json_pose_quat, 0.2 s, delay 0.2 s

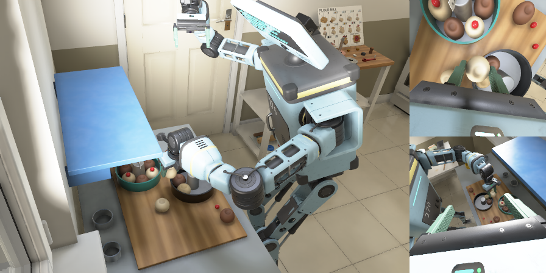R 420 -195 520, 3 82 -57, 100 -3 1, 110. L 524 75 118, 14 -28 -95, -89 -45 -1, 50. Base. Camera 611 1079 1052, -16 -78 -60, -99 16 6
{"right": {"position": [0.420, -0.195, 0.520], "rotation": [0.320, -0.634, -0.619, -0.337], "gripper": 0.110}, "left": {"position": [0.524, 0.075, 0.118], "rotation": [0.081, 0.840, -0.519, 0.135], "gripper": 0.050}, "base": [0.000, 0.000, 0.000]}

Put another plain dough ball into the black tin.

{"left": {"position": [0.464, 0.023, 0.117], "rotation": [0.103, 0.750, -0.642, 0.122], "gripper": 0.049}}
